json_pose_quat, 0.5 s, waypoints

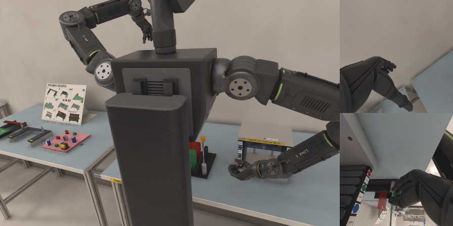R 245 -187 963, 69 72 5, -26 31 -91, 14, tips 12 26 105, 18 53 105, 4 53 106, -10 53 102, -23 56 92. L 544 299 1438, 0 0 -100, -100 0 0, 81, tips 13 10 103, 18 -89 104, 3 -89 105, -11 -90 102, -24 -88 86. Base. Camera -557 -259 1559, 84 36 -40, 36 -93 -9
{"right": {"position": [0.245, -0.187, 0.963], "rotation": [0.714, -0.572, 0.384, -0.127], "gripper": 0.014, "thumb": [0.012, 0.026, 0.105], "index": [0.018, 0.053, 0.105], "middle": [0.004, 0.053, 0.106], "ring": [-0.010, 0.053, 0.102], "little": [-0.023, 0.056, 0.092]}, "left": {"position": [0.544, 0.299, 1.438], "rotation": [0.000, 0.707, -0.707, -0.001], "gripper": 0.081, "thumb": [0.013, 0.010, 0.103], "index": [0.018, -0.089, 0.104], "middle": [0.003, -0.089, 0.105], "ring": [-0.011, -0.090, 0.102], "little": [-0.024, -0.088, 0.086]}, "base": [0.000, 0.000, 0.000]}

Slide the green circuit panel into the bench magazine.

{"right": {"position": [0.218, -0.045, 0.969], "rotation": [0.611, -0.612, 0.493, 0.098], "index": [0.018, 0.052, 0.105], "little": [-0.023, 0.055, 0.092]}, "left": {"position": [0.545, 0.300, 1.438]}}
